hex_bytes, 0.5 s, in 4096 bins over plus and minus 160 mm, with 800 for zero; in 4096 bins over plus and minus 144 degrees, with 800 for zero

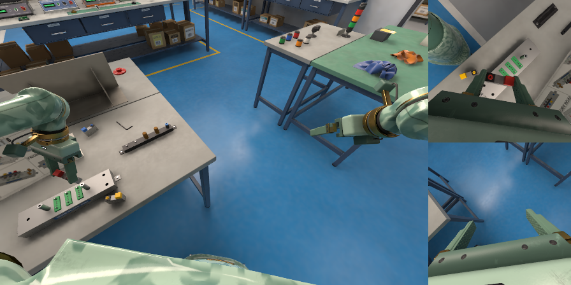R 360 360 326, -4 83 55, 100 1 6, 110. L -447 436 221, -18 89 -41, -94 -4 33, 55. Base. Camera 602, 0 78 62, 100 0 0

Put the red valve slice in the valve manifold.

80080080080080080000079B984A1673088097B962800800800
